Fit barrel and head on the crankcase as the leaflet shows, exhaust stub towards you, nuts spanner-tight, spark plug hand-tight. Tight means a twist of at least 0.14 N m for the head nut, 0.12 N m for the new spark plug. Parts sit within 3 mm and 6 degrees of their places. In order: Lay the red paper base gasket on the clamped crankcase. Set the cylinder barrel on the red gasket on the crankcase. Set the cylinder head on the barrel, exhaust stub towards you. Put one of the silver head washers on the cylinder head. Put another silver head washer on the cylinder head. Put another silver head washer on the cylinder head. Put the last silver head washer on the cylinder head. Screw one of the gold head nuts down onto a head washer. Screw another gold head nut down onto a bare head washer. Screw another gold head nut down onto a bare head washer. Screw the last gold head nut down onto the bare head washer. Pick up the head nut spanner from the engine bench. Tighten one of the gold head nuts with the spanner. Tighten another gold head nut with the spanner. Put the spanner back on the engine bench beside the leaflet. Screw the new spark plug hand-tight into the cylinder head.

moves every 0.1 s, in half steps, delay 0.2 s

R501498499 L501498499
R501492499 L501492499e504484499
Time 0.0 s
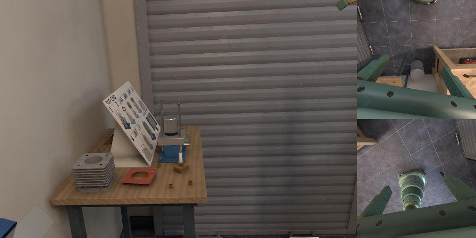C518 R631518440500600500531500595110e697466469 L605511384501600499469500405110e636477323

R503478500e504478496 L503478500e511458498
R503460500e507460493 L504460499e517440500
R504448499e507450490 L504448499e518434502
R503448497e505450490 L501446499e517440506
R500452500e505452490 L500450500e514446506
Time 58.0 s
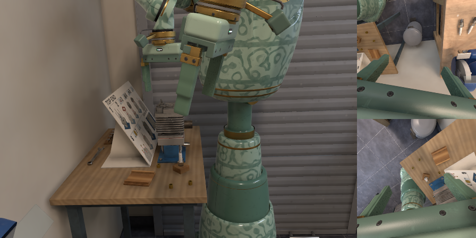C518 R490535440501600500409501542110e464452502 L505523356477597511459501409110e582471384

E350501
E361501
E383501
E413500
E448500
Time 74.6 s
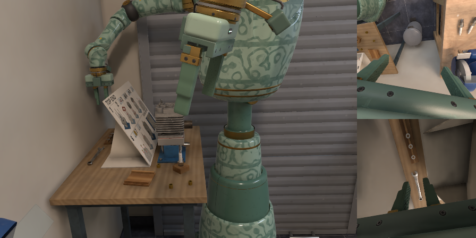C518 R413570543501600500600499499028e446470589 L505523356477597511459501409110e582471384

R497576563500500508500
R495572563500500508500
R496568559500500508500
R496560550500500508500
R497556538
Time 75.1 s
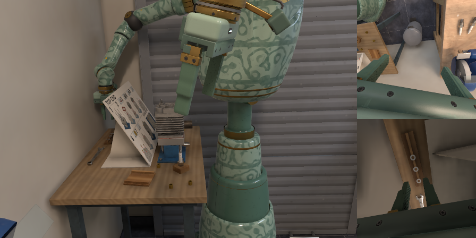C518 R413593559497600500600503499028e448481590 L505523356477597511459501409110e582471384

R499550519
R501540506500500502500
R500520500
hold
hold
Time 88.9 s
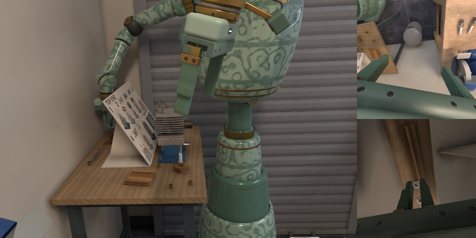C518 R412596554494600499600506500015e448486585 L505523356477597511459501409110e582472384

R504400443
R503396446501500496500
R501392446
R501390448
R503390448
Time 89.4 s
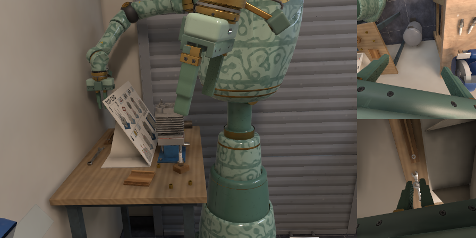C518 R413569539499600499600501500015e445471587 L505523356477597511459501409110e582472384

R512396450501498498500
R549422457501496498500
R588452465500494498500
R613482475500494498500
R624504483500494498500e501496504
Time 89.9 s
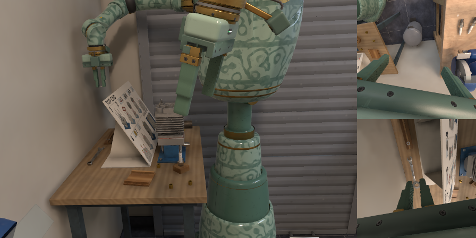C518 R420544527500600500600500502015e445460588 L505524356477597511459501409110e582472384

R629518486501494498500
R626522485501492498500
R626526483500492500500
R626528483500492500500
R615528483500494498500
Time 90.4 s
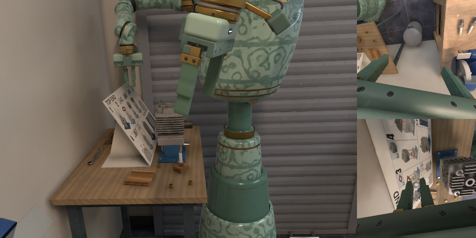C518 R453547522500600500600500508015e445459587 L505523356477597511459501409110e582471384

R605528484500494498500
R573532488
R544534493
R518524498500498498500
R504508501
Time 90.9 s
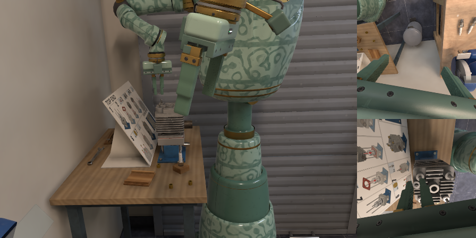C518 R479555518500600500599500513015e441468572 L505523356477597511459501409110e582471384

R500500502500500500500
hold
hold
hold
R500504500
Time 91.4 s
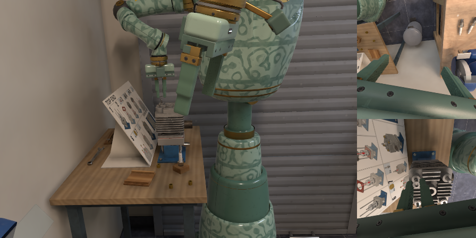C518 R480557518500600500599500514015e441471570 L505523356477597511459501409110e582471384

R500508498
R500510498
R500510500
R500510500
R500510500
R500510502
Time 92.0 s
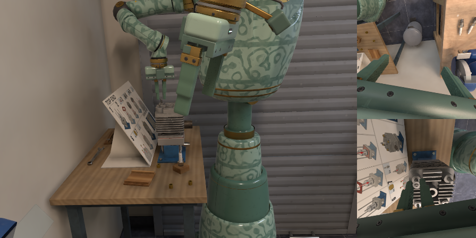C518 R480559518500600500599500514015e441472569 L505523356477597511459501409110e582471384

R500510502
R500510500
R500508500
R500504500
hold
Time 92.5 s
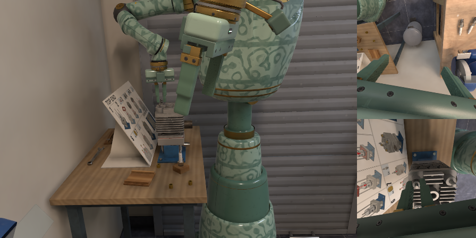C518 R480562518500600501599500513015e441474569 L505523356477597511459501409110e582471384

hold
R500500500500500500510
R500500500500500500509
hold
hold
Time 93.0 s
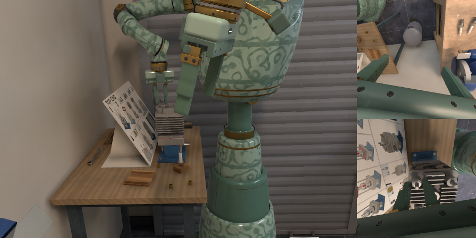C518 R480563518500600501599500513024e441474569 L505523356477597511459501409110e582471384

R500496502
R499476502
R490458502
R456456507500504500500
R419462514500506500500
R395466518500506500500
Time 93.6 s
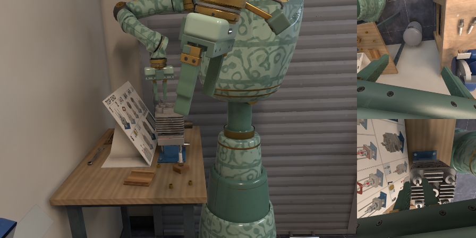C518 R479558518500600500599500514024e441471570 L505523356477597511459501409110e582471384

R385466519500506500503
R381466518500506500500
R383466517500508500500
R381466518500508500500
R379470518500506502500
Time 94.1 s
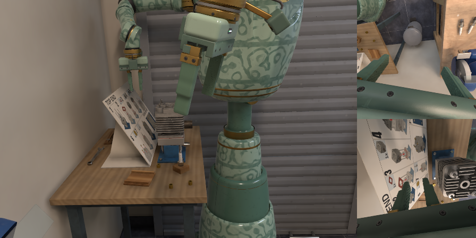C518 R452548522501600500600499508027e444462587 L505523356477597511459501409110e582471384

R374482517500506502500
R381500518500506502500
R415540524500506502500
R455580528e494528483
R484602533
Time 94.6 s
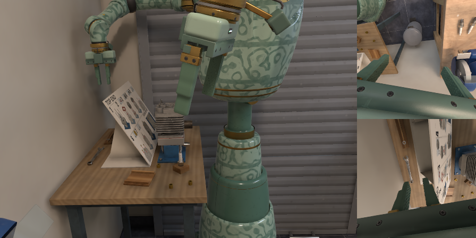C518 R419543526501600499600499501027e445459588 L505523356477597511459501409110e582471384

R498604533
R504606534
R506606533
R504600534499500504500
R502596539500500506500
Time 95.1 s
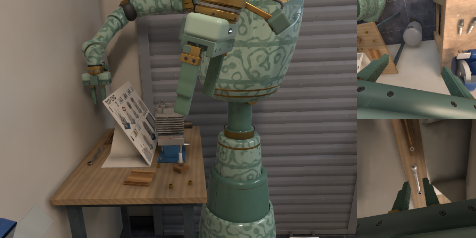C518 R413568535501600500600499499027e444470584 L505523356477597511459501409110e582471384

R502592539500500508500
R500586539500500508500
R498576533500498508500
R499566527500498506500
R501556514499500504500
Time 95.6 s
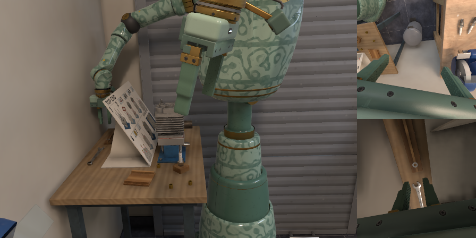C518 R412594545496600499600504499027e446484581 L505523356477597511459501409110e582471384

R501548506
R502528500
hold
hold
hold
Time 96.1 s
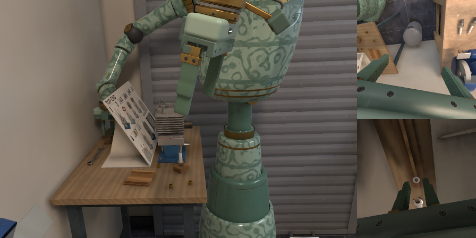C518 R412608548493600499600507499027e449494577 L505523356477597511459501409110e582471384

R498514500
R496528501
R500528500
R500518500
R500510500
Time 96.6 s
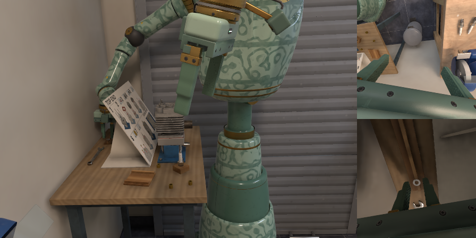C518 R412611548493600499600507499027e450497575 L505523356477597511459501409110e582471384

hold
hold
R500500500500500502483
hold
hold
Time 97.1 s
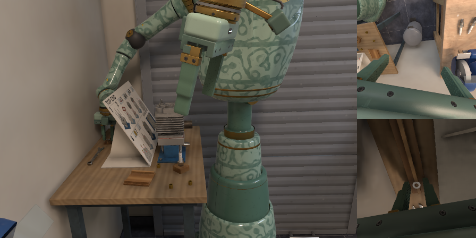C518 R412613548493600499600507499027e451500573 L505523356477597511459501409110e582471384

hold
hold
R502498500500500500495
R502498500500500500504
hold
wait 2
